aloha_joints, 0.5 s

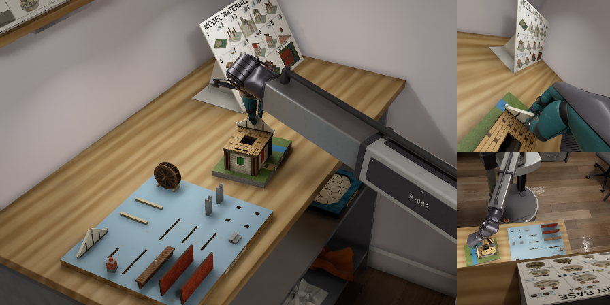R joints 34 97 266 -35 -80 65, 662 -529 981, -2 -2 -100, -14 -99 2, 1, tips 15 39 122, 23 55 121, 6 54 123, -8 29 64, -17 31 57. Torso joints 592. Base. Camera 336 1049 1954, 20 -80 -56, -97 -24 -2
[0.589, 1.687, 0.266, -0.609, -1.402, 1.133, 0.01, 0.015, 0.039, 0.122, 0.023, 0.055, 0.121, 0.006, 0.054, 0.123, -0.008, 0.029, 0.064, -0.017, 0.031, 0.057, 0.592, 0.000, 0.000, 0.000]

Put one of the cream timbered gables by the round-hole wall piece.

[0.589, 1.681, 0.266, -0.610, -1.396, 1.137, 0.00, 0.017, 0.056, 0.115, 0.022, 0.049, 0.119, 0.005, 0.043, 0.118, -0.008, 0.029, 0.063, -0.017, 0.031, 0.057, 0.592, 0.000, 0.000, 0.000]
